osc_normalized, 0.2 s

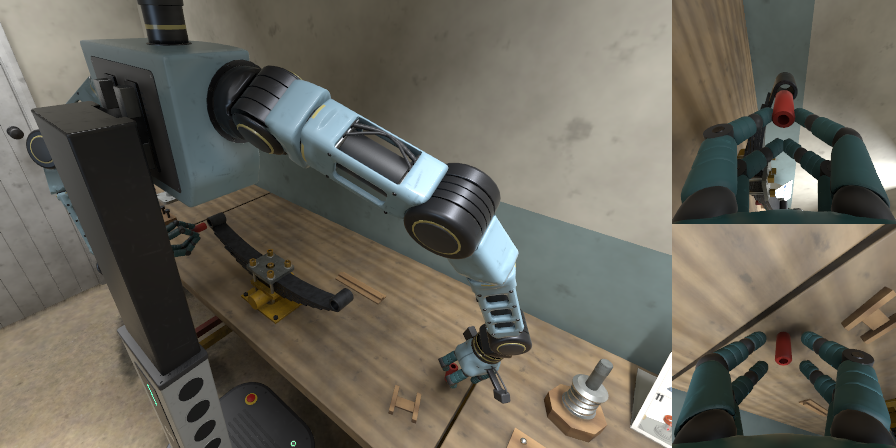R 302 -530 65, 17 25 -96, -82 57 0, 35, tips 19 -26 131, 19 26 131, -19 26 131, -19 -26 131. L 123 252 167, 99 -15 1, -1 0 100, 17, tips 19 16 130, 19 -17 131, -19 -6 127, -19 5 127. Base. Camera -245 -627 740, 64 56 -52, 66 -75 2

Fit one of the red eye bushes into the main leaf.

[0.000, 0.000, 0.000, 0.000, 0.000, 0.000, 0.37, 0.000, 0.000, 0.000, 0.000, 0.000, 0.000, 0.000, 0.000, 0.000, 0.000, 0.000, 0.000, 0.030, -0.002, 0.006, 0.002, 0.031, 0.000, 0.96, 0.000, 0.000, 0.000, 0.000, 0.000, 0.000, 0.000, 0.000, 0.000, 0.000, 0.000, 0.000, 0.000, 0.000, 0.000]
